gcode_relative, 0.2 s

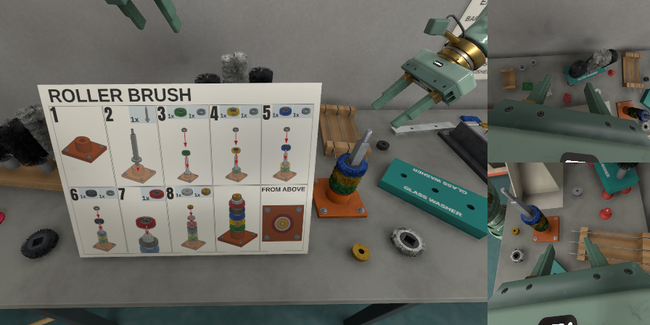R 621 -303 155, -11 63 -77, 98 19 1, 56. L 674 156 308, 55 -17 -82, -29 -96 1, 63. Base. Head 0 46. Camera 220 1 415, 70 0 -72, 0 -100 0

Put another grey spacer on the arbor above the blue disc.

M100 (base) 16.5 44.4 0.0
